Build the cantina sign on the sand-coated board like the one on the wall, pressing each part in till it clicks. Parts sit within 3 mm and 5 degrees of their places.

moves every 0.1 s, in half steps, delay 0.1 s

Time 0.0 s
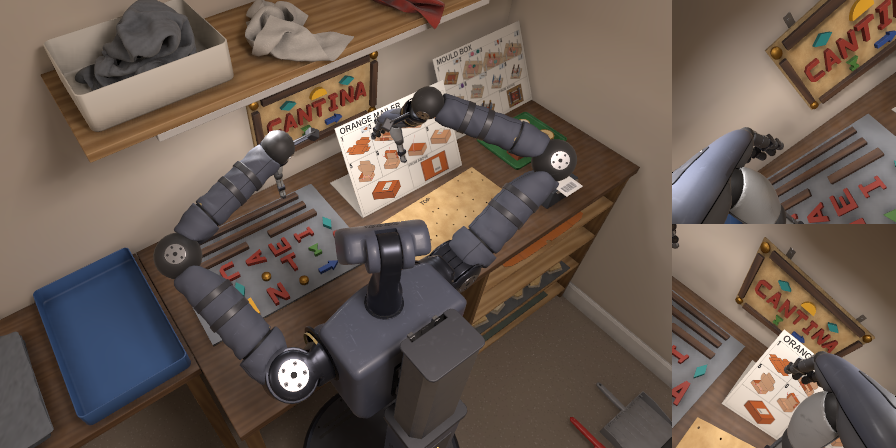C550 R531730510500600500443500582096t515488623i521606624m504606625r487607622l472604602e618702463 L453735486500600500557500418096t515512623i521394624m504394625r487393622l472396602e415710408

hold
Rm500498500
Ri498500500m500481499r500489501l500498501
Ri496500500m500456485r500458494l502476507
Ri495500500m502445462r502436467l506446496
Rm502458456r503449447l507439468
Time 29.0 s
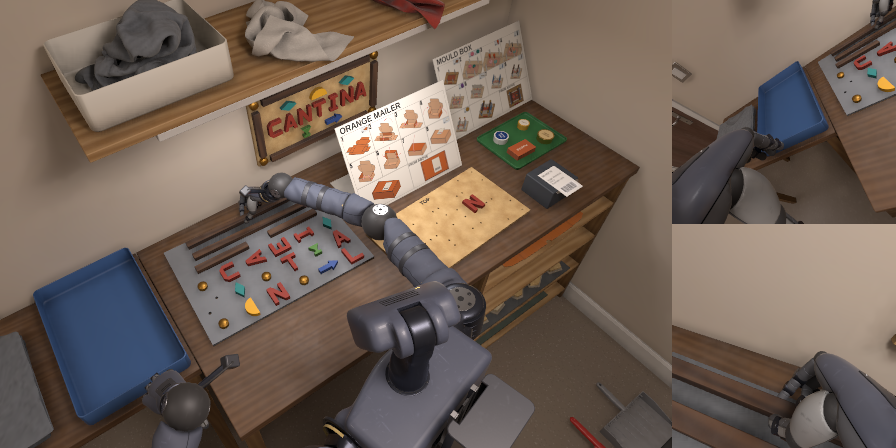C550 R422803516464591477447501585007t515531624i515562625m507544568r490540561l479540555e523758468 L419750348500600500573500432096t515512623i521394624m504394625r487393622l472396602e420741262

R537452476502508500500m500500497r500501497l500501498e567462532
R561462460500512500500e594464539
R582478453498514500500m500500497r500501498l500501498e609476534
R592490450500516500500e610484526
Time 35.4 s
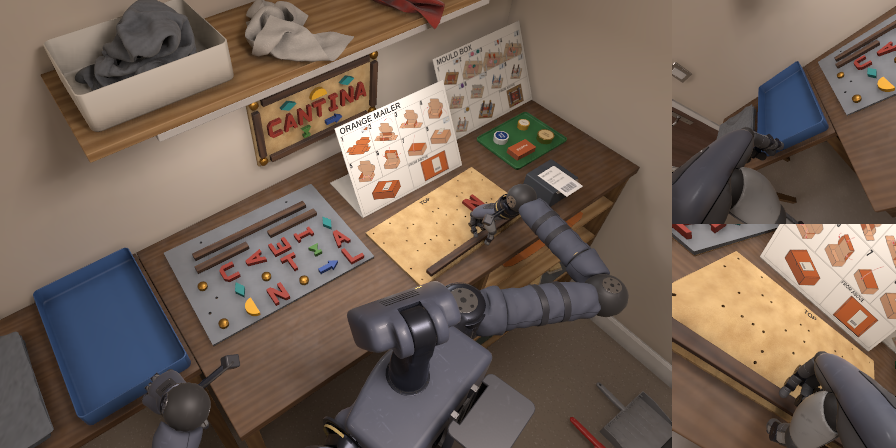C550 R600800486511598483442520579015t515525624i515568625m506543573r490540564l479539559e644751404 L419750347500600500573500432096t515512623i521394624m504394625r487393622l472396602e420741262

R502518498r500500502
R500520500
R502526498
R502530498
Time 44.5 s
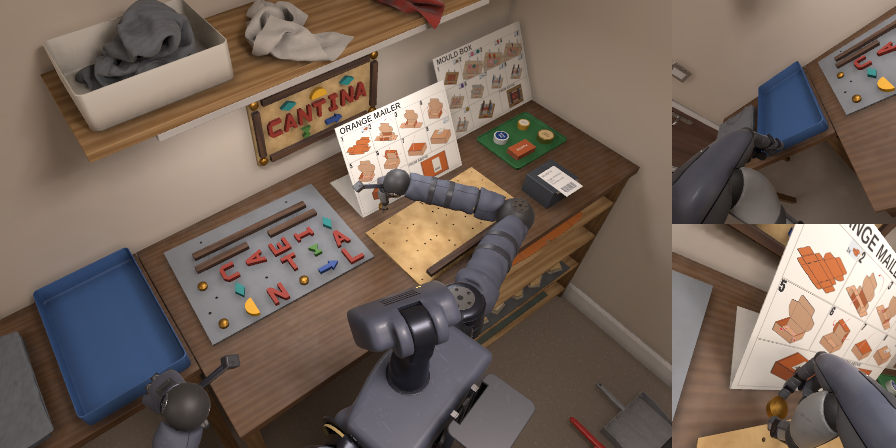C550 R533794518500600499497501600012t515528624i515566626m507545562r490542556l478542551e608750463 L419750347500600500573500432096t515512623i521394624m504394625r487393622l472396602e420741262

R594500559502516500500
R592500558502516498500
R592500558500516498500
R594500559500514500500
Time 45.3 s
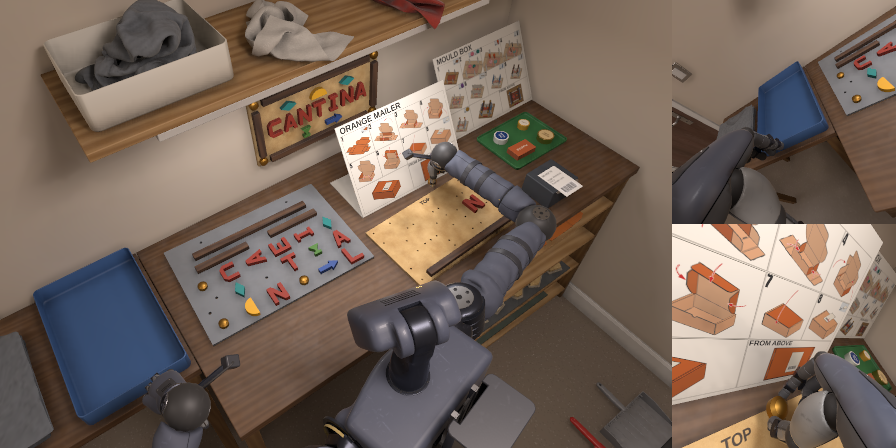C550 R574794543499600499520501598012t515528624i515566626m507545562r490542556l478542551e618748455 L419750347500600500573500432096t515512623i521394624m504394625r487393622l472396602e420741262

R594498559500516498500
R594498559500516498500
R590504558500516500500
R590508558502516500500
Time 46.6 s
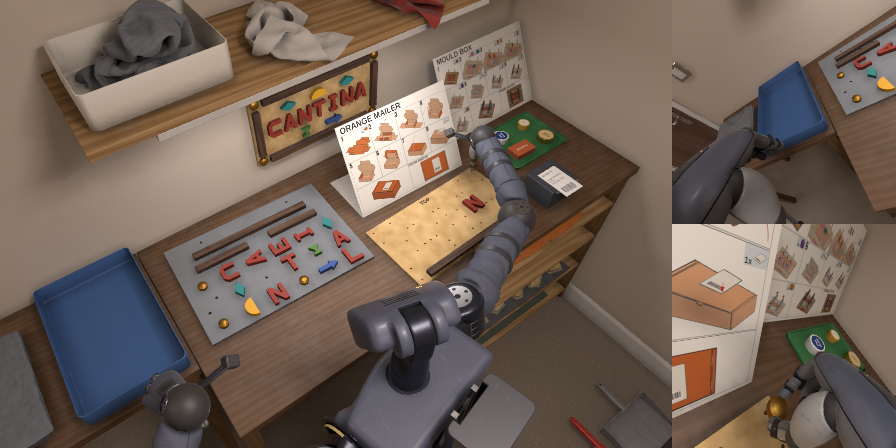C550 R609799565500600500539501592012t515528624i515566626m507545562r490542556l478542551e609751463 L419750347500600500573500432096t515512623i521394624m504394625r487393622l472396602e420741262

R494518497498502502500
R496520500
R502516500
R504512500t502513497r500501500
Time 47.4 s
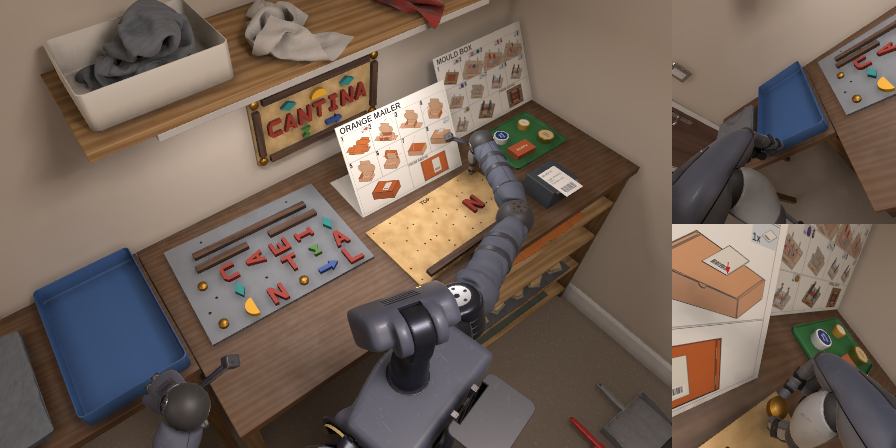C550 R609805565499600499540502592012t515528624i515566626m507545562r490543556l478542551e608752463 L419750347500600500573500432096t515512623i521394624m504394625r487393622l472396602e420741262

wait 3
R500502500
Rt501506499i501494499
Rt500499500i500499500
R500500500t500498500i500501500
R500498500t500497500i500503500
R500490500t500497500i500504500
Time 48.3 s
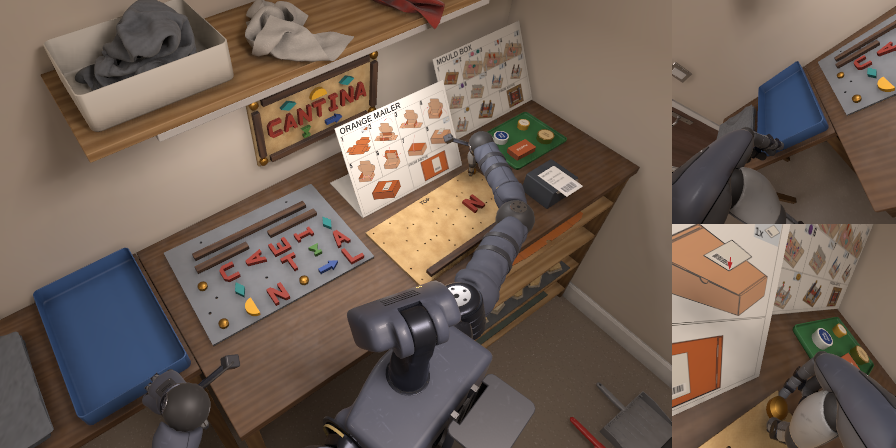C550 R609806565499600499540502592015t515526625i515567626m507545562r490543556l478542551e608752463 L419750347500600500573500432096t515512623i521394624m504394625r487393622l472396602e420741262

R500478500t500497500i500504500
R498474498m500499504r500498503l500500502
R497476492502498498500m500498507r500497504l500499503
R494484483m500499508r500497504l501498506
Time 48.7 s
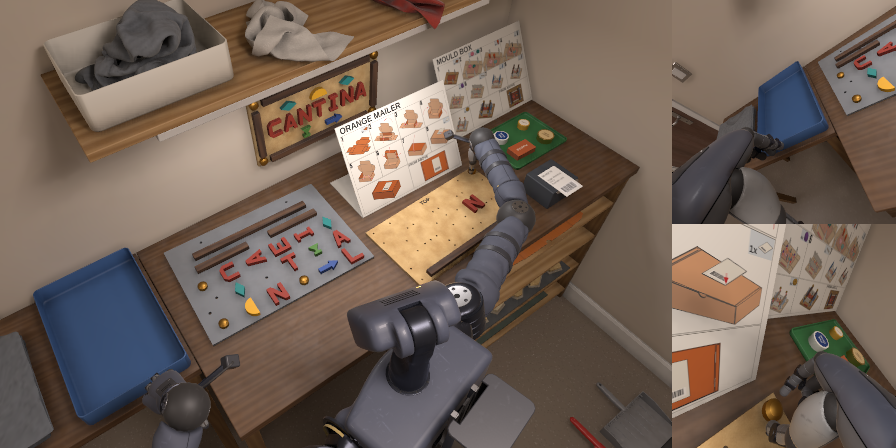C550 R609802565499600499540502592020t515523625i515571626m507544564r490542558l478541552e609752463 L419750347500600500573500432096t515512623i521394624m504394625r487393622l472396602e420741262

R489496473m500499507r500499505l501498505
R487506472m500500505r500500504l500500503
R492510483m500500502r500501503l500500502
R497516494m499501502r500500502l500500502
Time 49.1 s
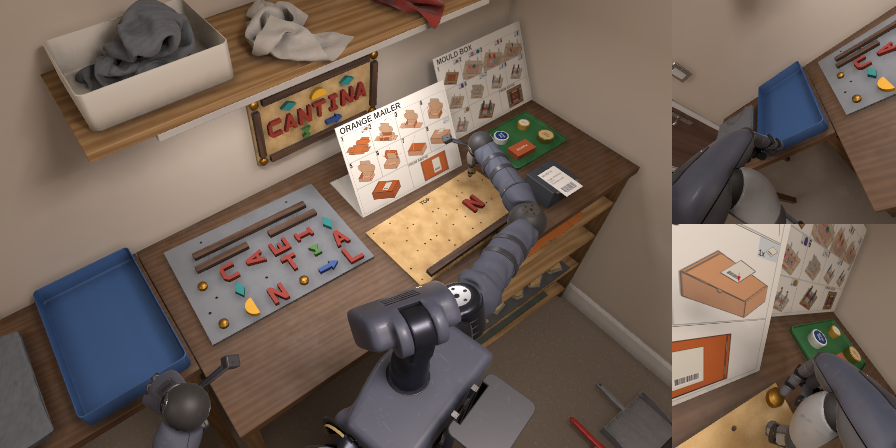C550 R607801560500600500539500592019t515523625i515572626m507543573r490540563l478540557e614750459 L419750347500600500573500432096t515512623i521394624m504394625r487393622l472396602e420741262

R500522498i500499500r500500502
R500530498i500499500r500500502
R500540500
R502544502
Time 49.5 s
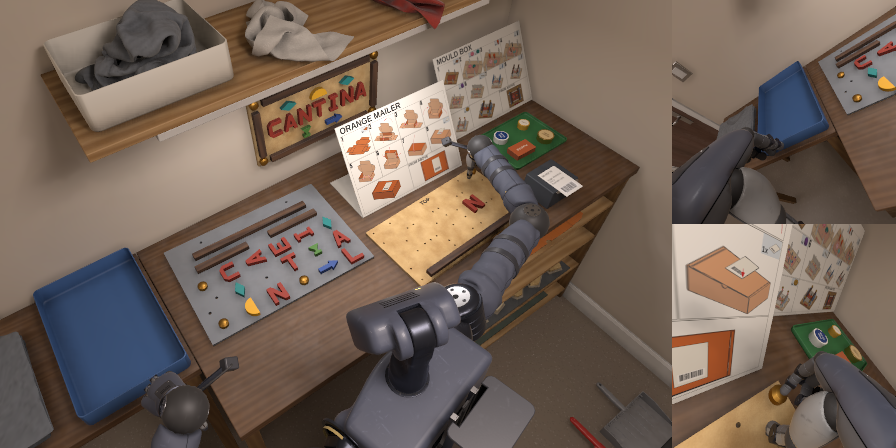C550 R606802559500600502539498592020t515523625i515572626m506544574r490540566l478539559e615750458 L419750346500600500573500432096t515512623i521394624m504394625r487393622l472396602e420741262

Ri500498500
hold
hold
R500526500t500492500i500507501
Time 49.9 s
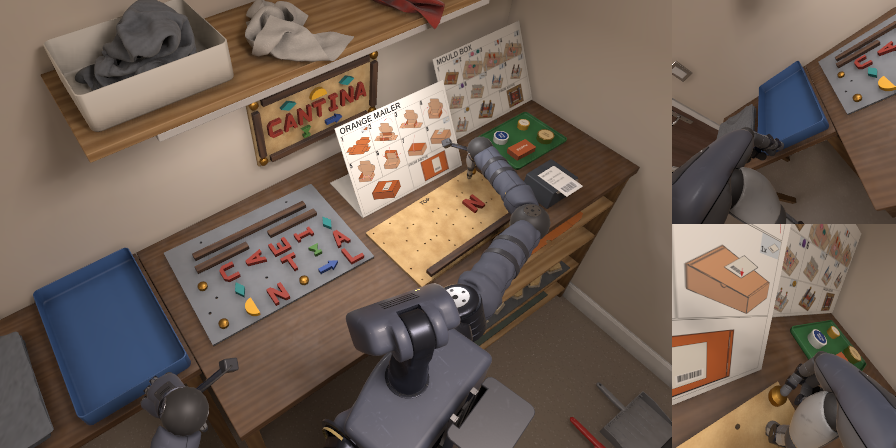C550 R607803560500600504540496592020t515523625i515571625m506544574r490540566l478539559e615749458 L419750346500600500573500432096t515512623i521394624m504394625r487393622l472396602e420741262

R500512500i500509501
R500498502i500509501
R498480500i500510501
R489462495498498502500i500504500
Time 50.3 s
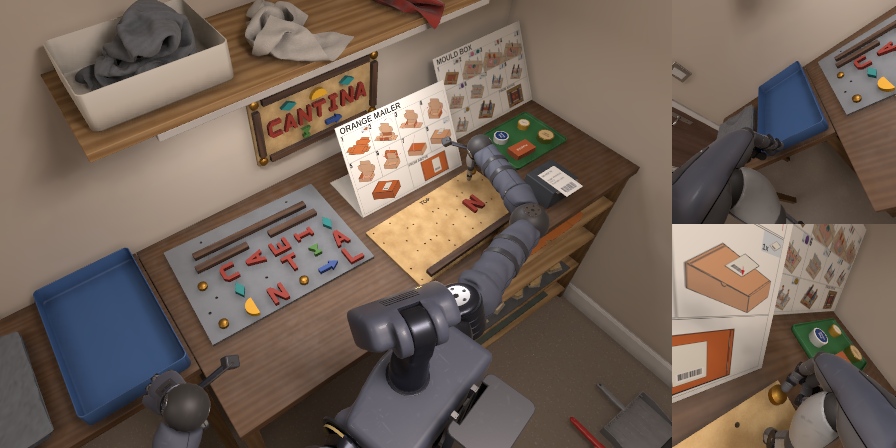C550 R607802560500600500539500592031t515515625i515579626m506544574r490540566l478539559e615750458 L419750348500600500573500432096t515512623i521394624m504394625r487393622l472396602e420741262

R472452483500494500500i500499500
R443462468500486500500i500497500
R418480455498480500500
R407494448498476500500
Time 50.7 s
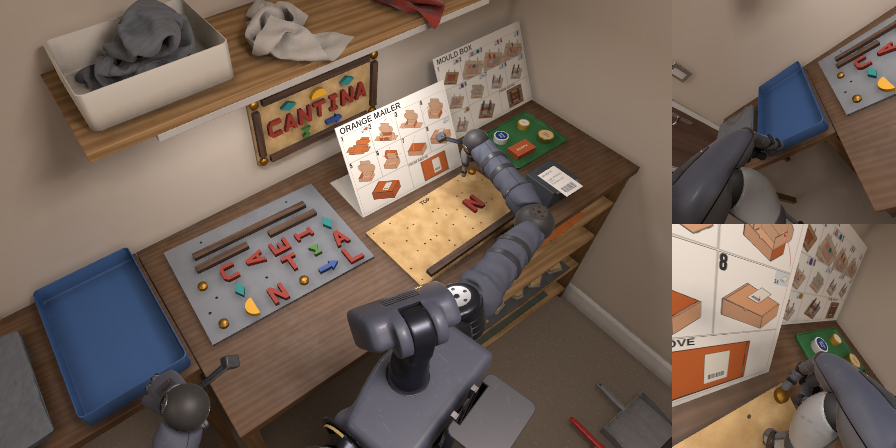C550 R598794555500600500533500595032t515515625i515579626m506544574r490540566l478539559e617748456 L419750347500600500573500432096t515512623i521394624m504394625r487393622l472396602e420741262

R403498445500476500500
R402500443500476502500
R404500443498476502500
R403500445498474500500
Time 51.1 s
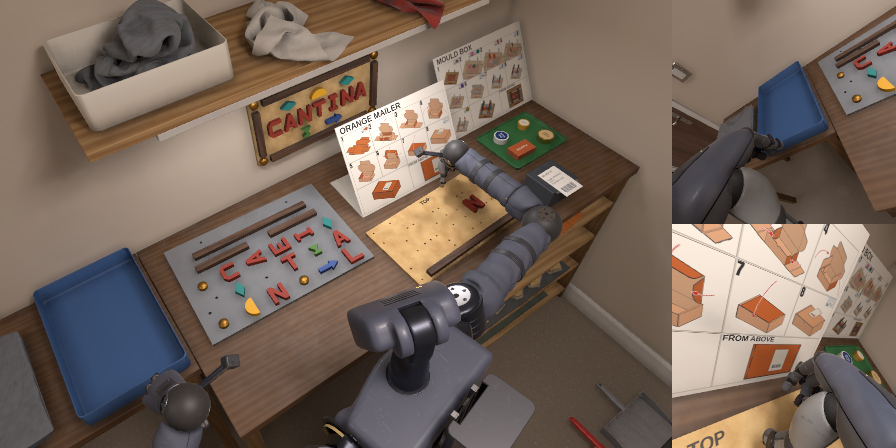C550 R577793543500600500515500599032t515515625i515579626m506544574r490540566l478539559e621746453 L419750347500600500573500432096t515512623i521394624m504394625r487393622l472396602e420741262

R401500447498474500500
R401502445498476500500
R401500445500476502500
R403500445500476502500
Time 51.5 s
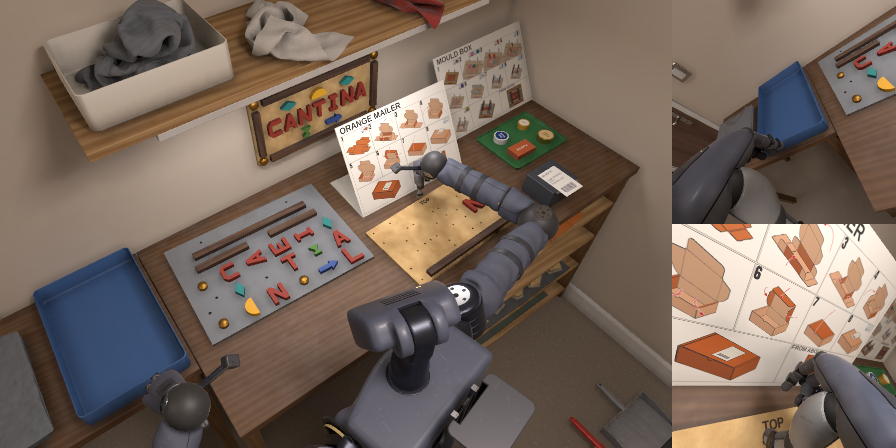C550 R556793531500600500497500600032t515515625i515579626m506544574r490540566l478539559e619747454 L419750348500600500573500432096t515512623i521394624m504394625r487393622l472396602e420741262

R403500445500476500500
R403500445500476500500
R403500445498476500500
R403500445498476500500
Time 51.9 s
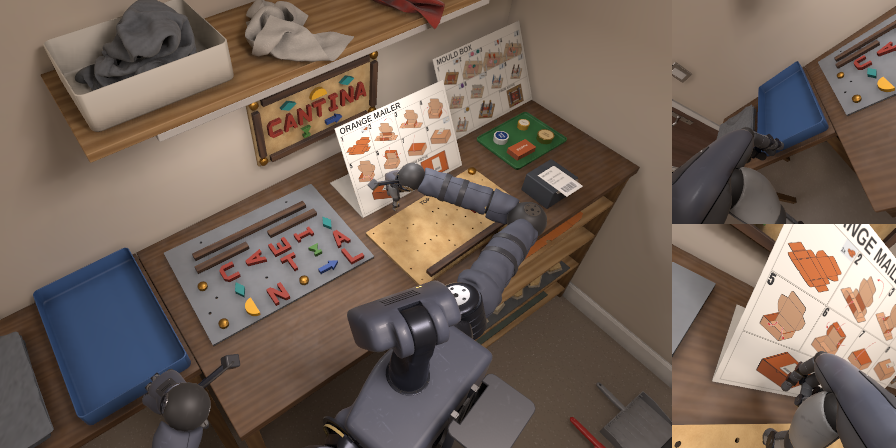C550 R535793519500600500479500598032t515515625i515579626m506544574r490540566l478539559e614749459 L419750348500600500573500432096t515512623i521394624m504394625r487393622l472396602e420741262

R401500445500476502500e454512533
R401500445500474502500e448508535
R403500445500474500500e440510534
R405504447500476500500e434512533
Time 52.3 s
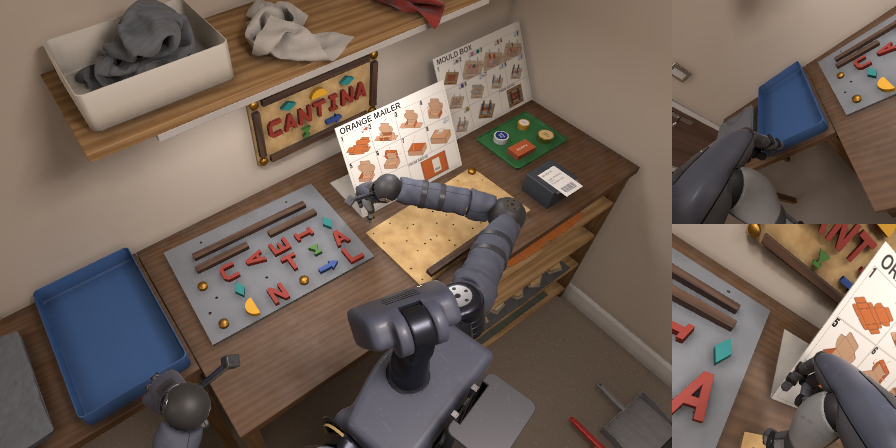C550 R513793507500600500461500592032t515515625i515579626m506544574r490540566l478539559e604752466 L419750347500600500573500432096t515512623i521394624m504394625r487393622l472396602e420741262

R409512450500478500500e434512529
R432524460500482500500e454514519
R458534475500488500500e469516511
R483524488
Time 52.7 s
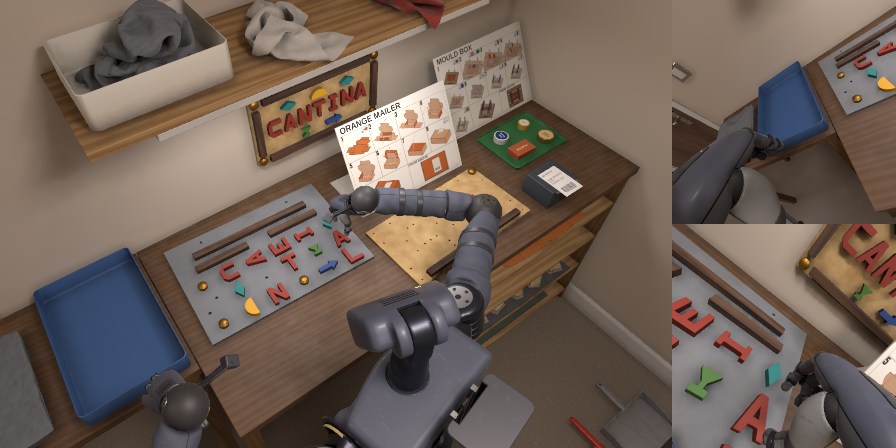C550 R496797498501600500448501585032t515515625i515579626m506544574r490540566l478539559e591755472 L419750347500600500573500432096t515512623i521394624m504394625r487393622l472396602e420741262

R496508498
R500500500
hold
R500502500
R502510500500500502500
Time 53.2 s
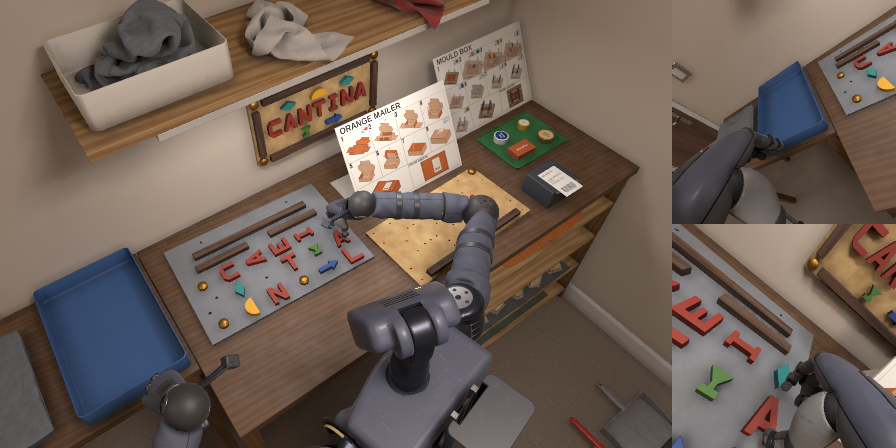C550 R495799497501600500447500585032t515515625i515579626m506544574r490540566l478539559e589757473 L419750347500600500573500432096t515512623i521394624m504394625r487393622l472396602e420741263

R502518498
R502524498
R500526500
R500522500
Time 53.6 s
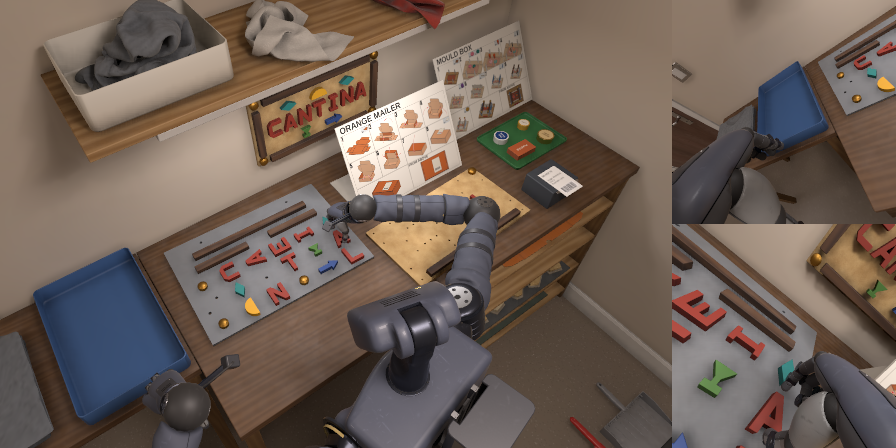C550 R495803497500600500447500585032t515515625i515579626m506544574r490540566l478539559e590758472 L419750347500600500573500432096t515512623i521394624m504394625r487393622l472396602e420741263

R500514500
hold
R500502500
hold
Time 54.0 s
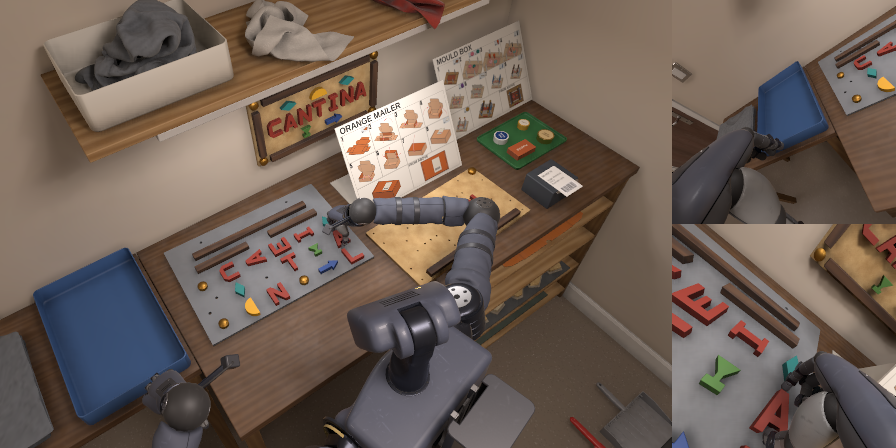C550 R495806497500600500447500585031t515515625i515579626m506544574r490540566l478539559e590758472 L419750347500600500573500432096t515512623i521394624m504394625r487393622l472396602e420741262

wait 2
Rt500504500i500495500
Rt500505500i500494500
Ri500494500
Rt500504500i500494500
Rt500505499i500493499m500500499r500500499
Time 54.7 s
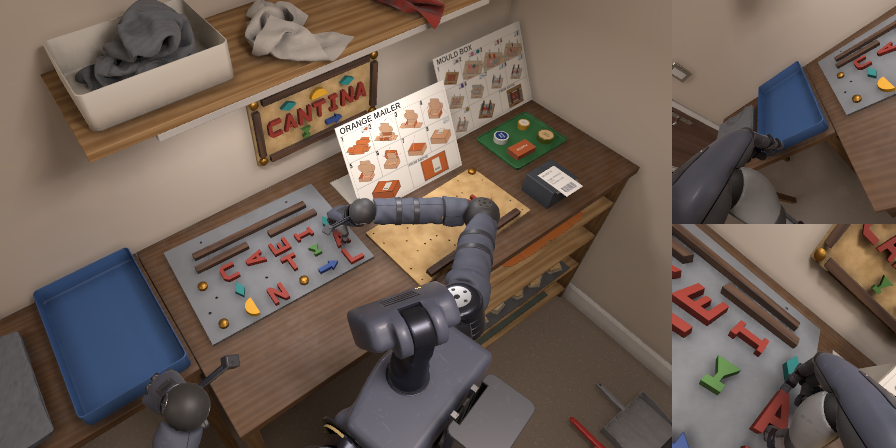C550 R495806497500600500447500585026t515518625i515574626m506544574r490540566l478539559e590759472 L419750347500600500573500432096t515512623i521394624m504394625r487393622l472396602e420741262

Rt501511498i501488497m501500497r500500497l501500498
R500498500t501516497i502484496
R500490500m500500497r500500497l501500497
R502480500t501518497i502484497m500500497r500500497
R508466501m500500497l500500498
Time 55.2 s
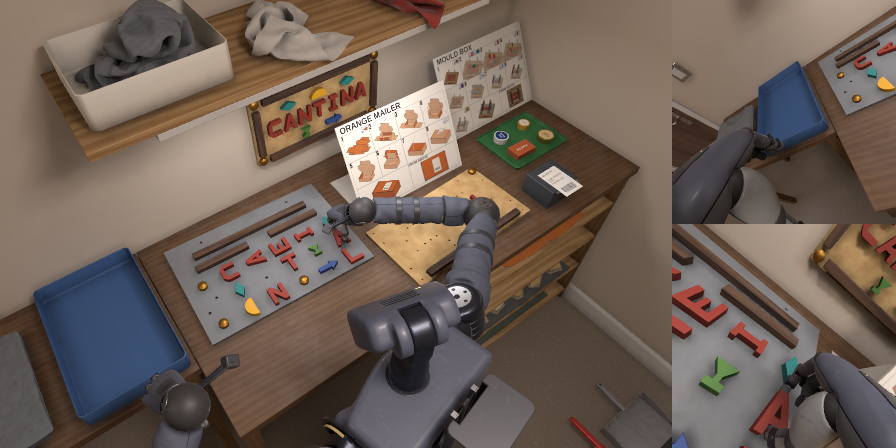C550 R495804497500600500447500585024t515518624i516572625m506544571r490540563l479540557e590758472 L419750348500600500573500432096t515512623i521394624m504394625r487393622l472396602e420741262

R519454506m500500497r500500497l500500498
R548452517498498500500
R579460529i501483496m500500497r500501497l500501498
R599478533
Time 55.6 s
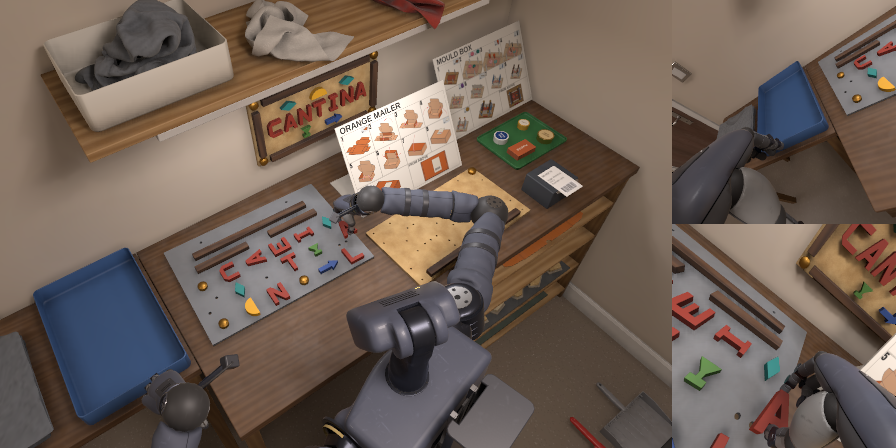C550 R502795499500600499446501584024t515519625i516573626m506544567r490540560l479540554e594756471 L419750347500600500573500432096t515512623i521394624m504394625r487393622l472396602e420741262

R605492536500498500500m500500497r500501498l500501498
R607500536
R605500536500498500500m500501498r500501498l500501498
R605498536
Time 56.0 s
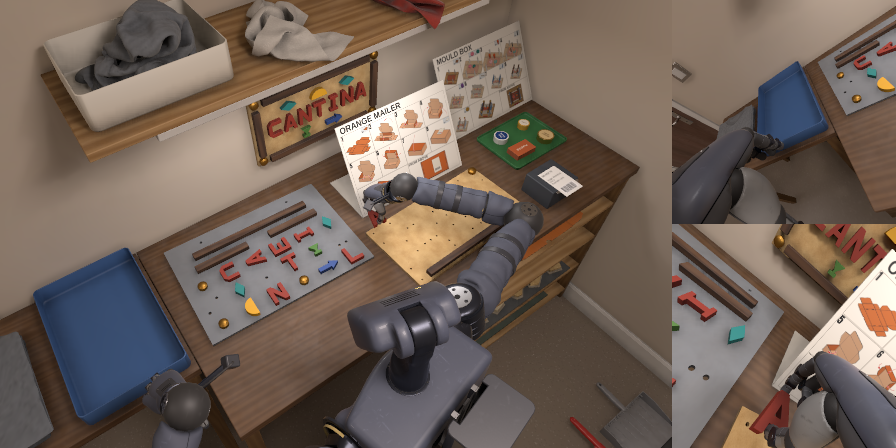C550 R525794507500600499445501584024t515519625i514573626m506544564r490541558l478541552e612751460 L419750348500600500573500432096t515512623i521394624m504394625r487393622l472396602e420741262

R605500536500498500500
R605500536m500500499r499502499
R605500536500498500500
R605500536
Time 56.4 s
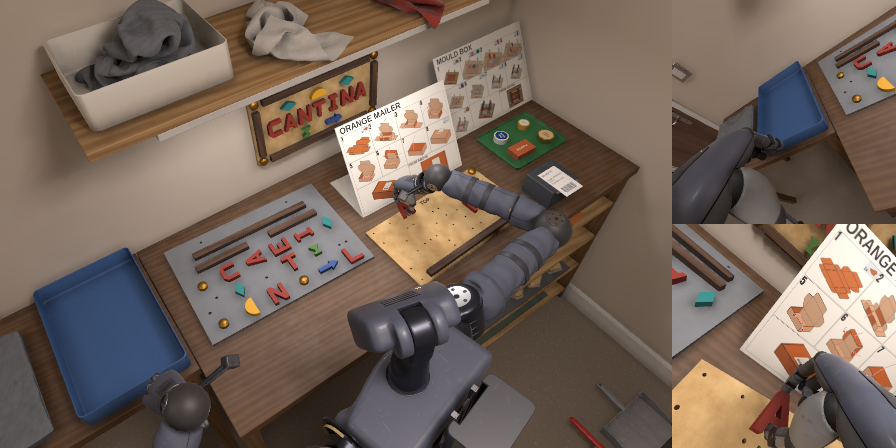C550 R548793515500600499444500583024t515519625i514573626m506545563r490543556l478542551e625745448 L419750347500600500573500432096t515512623i521394624m504394625r487393622l472396602e420741262

R607500536e526492463
R607500536500498500500e522498468
R605500536e517504476
R605500536500498498500
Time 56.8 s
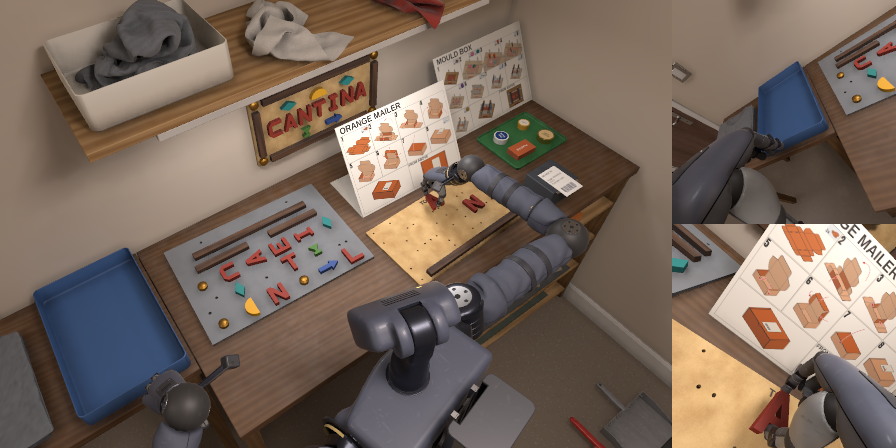C550 R571793522499600499443500582024t515519625i514573626m506545562r490543556l478542551e631743439 L419750347500600500573500432096t515512623i521394624m504394625r487393622l472396602e420741262

R605500536
R605500536500498498500
R605500536
R603506535500498500500
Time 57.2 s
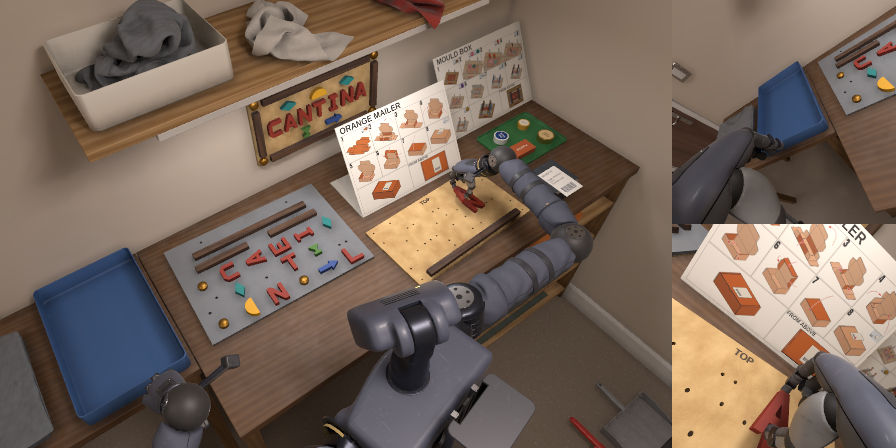C550 R593793530500600499442501582024t515519625i514573626m506545562r490543556l478542551e633744436 L419750347500600500573500432096t515512623i521394624m504394625r487393622l472396602e420741262

R597512533
R574524526500498498500t500517496i503483496
R547532515
R521522506
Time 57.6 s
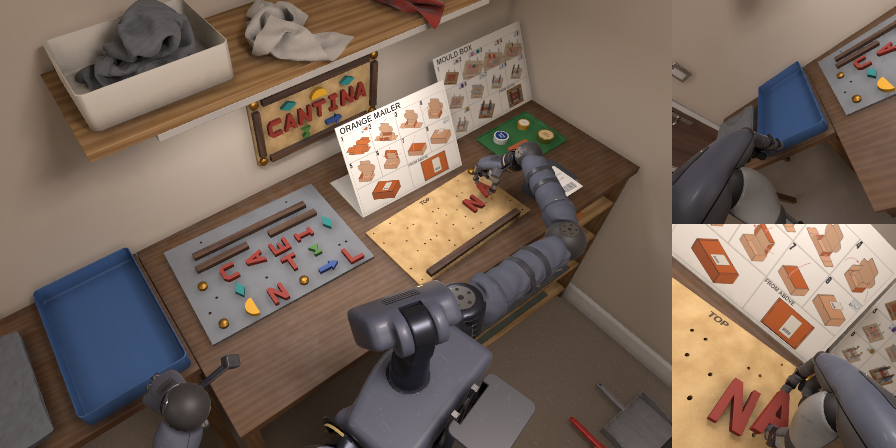C550 R612797536500600499441501581024t515519624i515573626m506545562r490543556l478542551e631746440 L419750348500600500573500432096t515512623i521394624m504394625r487393622l472396602e420741262

hold
hold
hold
R498508498500502500500
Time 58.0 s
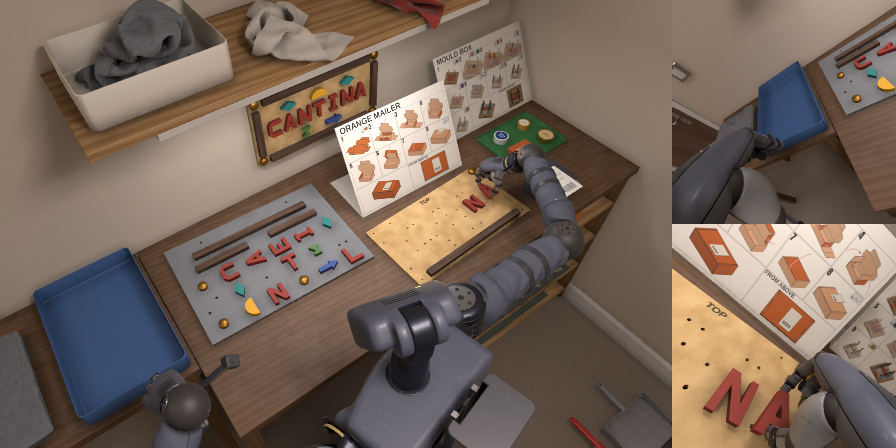C550 R613799536500600499441501581024t514519624i516573626m506545562r490543556l478542551e630747441 L419750347500600500573500432096t515512623i521394624m504394625r487393622l472396602e420741262

R496518498500504500500
R498520498500504500500
R500516502t502516497
R500512504
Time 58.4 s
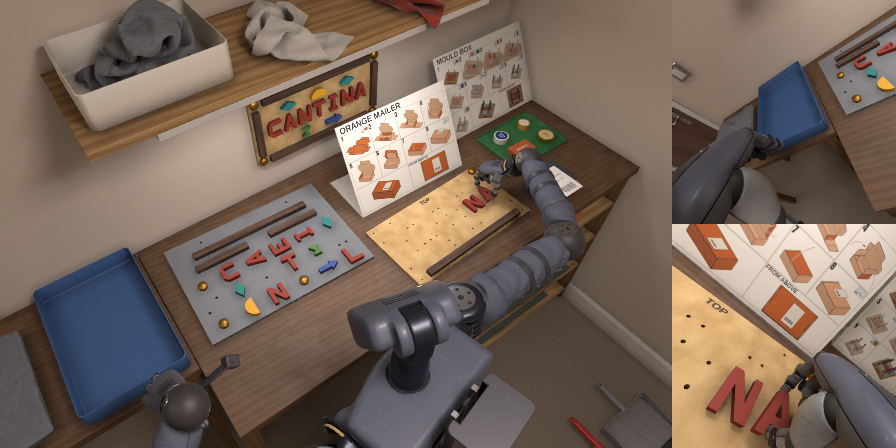C550 R613803536500600499443501582024t514519624i516573626m506545562r490543556l478542551e631747440 L419750347500600500573500432096t515512623i521394624m504394625r487393622l472396602e420741262

R500512504
R502512502
R500510500
hold
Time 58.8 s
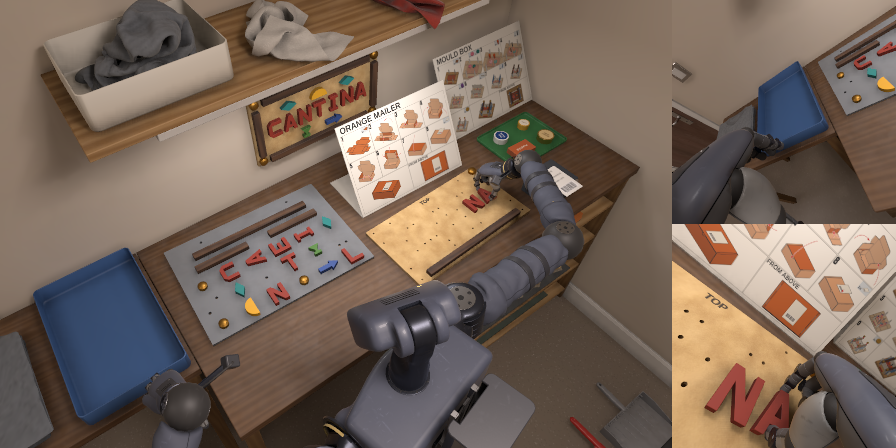C550 R613805537500600499443501582024t514519624i516572626m506545562r490543556l478542551e630747441 L419750347500600500573500432096t515512623i521394624m504394625r487393622l472396602e420741262

R500502500
hold
hold
Rt502513498i501488498
Rt500504499i500496499
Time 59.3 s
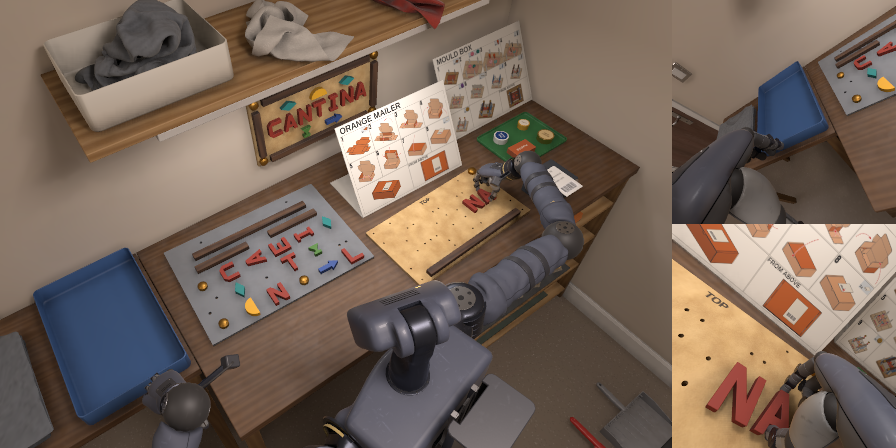C550 R613806537500600499443501582024t514519624i516572626m506545562r490543556l478542551e630748441 L419750347500600500573500432096t515512623i521394624m504394625r487393622l472396602e420741262

R500498500t500499500i500501500
R500496500t500498500i500502500
R500488500t500497500i500503500
R500482500t500496500i500504500
